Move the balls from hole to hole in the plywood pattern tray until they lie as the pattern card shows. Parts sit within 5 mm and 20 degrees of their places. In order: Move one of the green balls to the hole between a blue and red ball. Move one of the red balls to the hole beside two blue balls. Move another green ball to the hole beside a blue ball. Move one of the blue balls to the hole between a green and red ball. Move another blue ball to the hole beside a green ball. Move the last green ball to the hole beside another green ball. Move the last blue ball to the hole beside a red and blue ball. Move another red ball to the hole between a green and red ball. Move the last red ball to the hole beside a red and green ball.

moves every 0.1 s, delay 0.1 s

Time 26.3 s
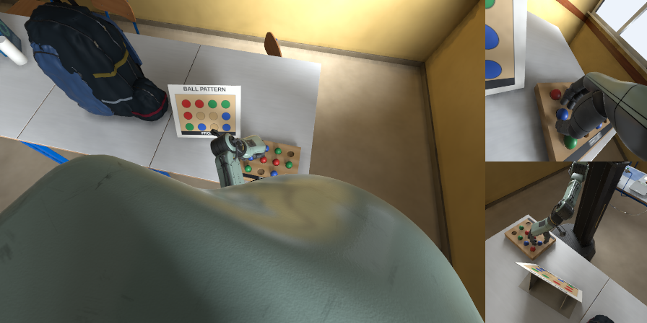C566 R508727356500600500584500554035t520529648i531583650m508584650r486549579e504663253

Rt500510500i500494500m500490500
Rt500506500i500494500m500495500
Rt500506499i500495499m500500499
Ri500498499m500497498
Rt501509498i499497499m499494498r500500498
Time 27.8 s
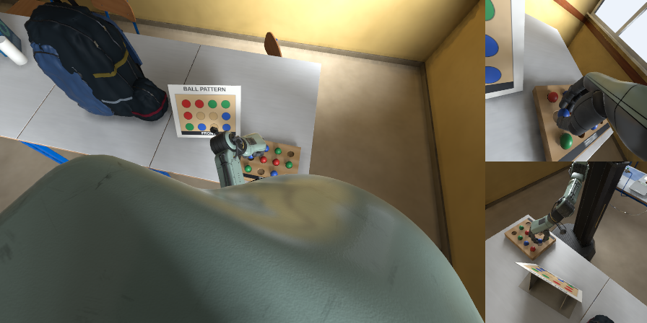C566 R508722356500600500584500554019t520535649i531572650m508576650r486550570e505663253

hold
R502494496r500501499
R506489491
R512489482
R517494473
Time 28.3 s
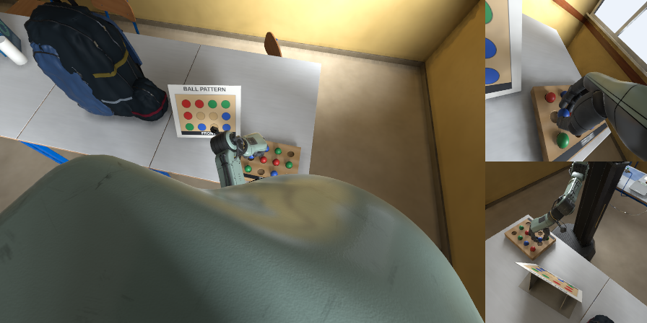C566 R509719354500600500584500554019t520535649i531572650m508576650r486551568e505663250

R518500470
R517506472t500512497i499497499
R512511481t500513496i499496498m500492497
R507513490t500514496
R503514496t500511497i499497499
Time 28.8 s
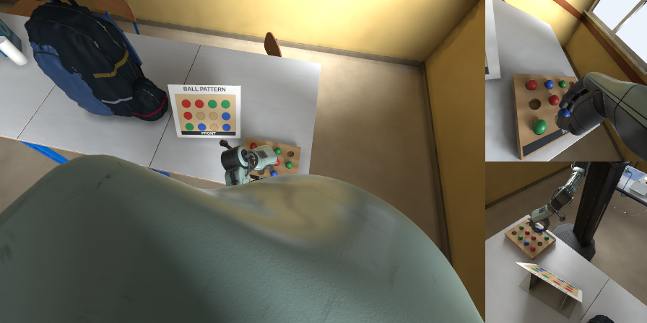C566 R518721341500600500584500554019t520536649i531572649m508576650r486552568e508664235

R501513499t500509498i499498500m500493498r500500499
R500511499
R500508500t500507498m500495498
R500506500t500503499i500499499m500498499r500500501
R500504500t500500499i500500499m500500499r500500501
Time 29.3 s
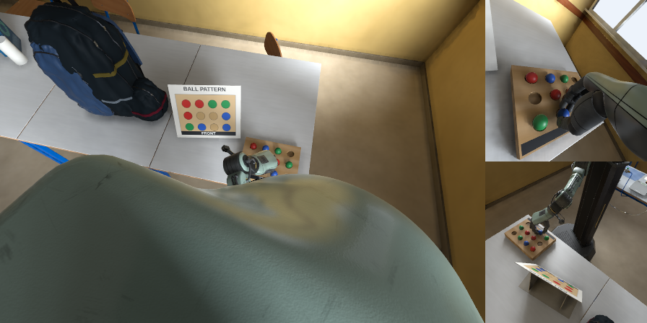C566 R519727340500600500584500554020t520535649i530573650m508576650r486552567e508664235

Rt500499500i500501500m500501500
Ri500502500m500501500
Rt500499500m500501500
Rt500498500i500504500m500503500
Rt500494500i500508500m500508500r500499503
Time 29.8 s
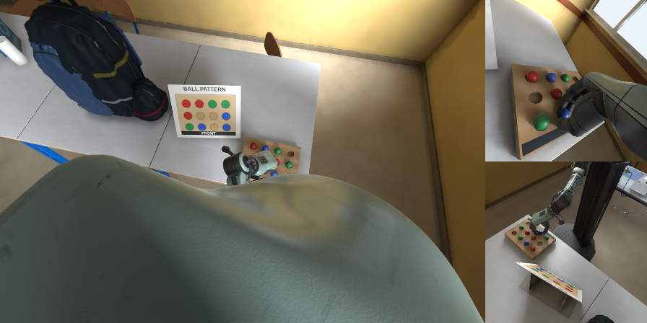C566 R519728340500600500584500554024t519533649i530575649m508578650r486552568e508664235

Ri500508500r500498507
R500495500t500497500m500504499r500497508
R500490500r500498508
R505486499m500499500
R511484497r500500503
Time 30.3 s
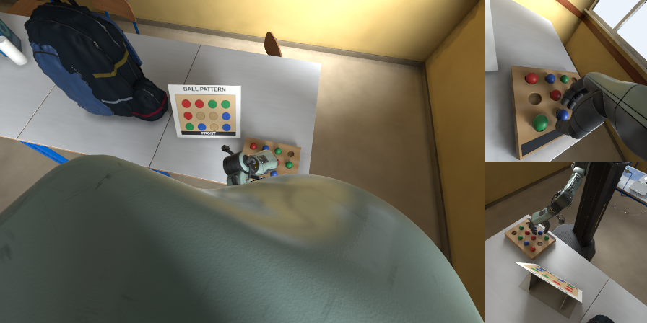C566 R519725340500600500584500554036t519528649i531583649m508584649r486548576e508664235

R523488495
R533494493r500500501
R528499494
R516502496
R507503498
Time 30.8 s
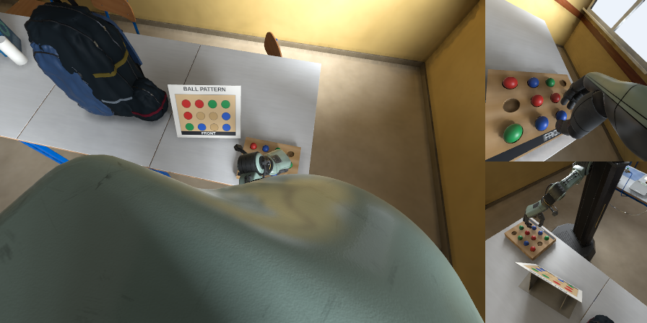C566 R531721337500600500584501554036t519528649i531583649m508584650r486548579e507663231

hold
R500500500
hold
R500500500
R500506500
